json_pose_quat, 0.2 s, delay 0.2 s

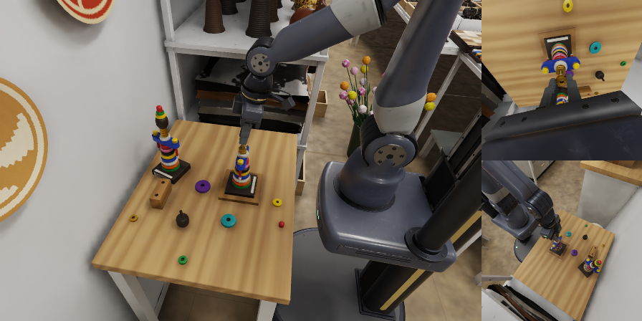R 406 -13 207, 17 3 -99, -17 98 0, 20. Base. Camera 310 577 677, 12 -72 -68, -98 -19 2
{"arm": {"position": [0.406, -0.013, 0.207], "rotation": [0.085, -0.087, 0.993, 0.007], "gripper": 0.020}, "base": [0.000, 0.000, 0.000]}

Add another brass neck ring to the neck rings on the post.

{"arm": {"position": [0.406, -0.014, 0.186], "rotation": [0.086, -0.087, 0.992, 0.007], "gripper": 0.012}}
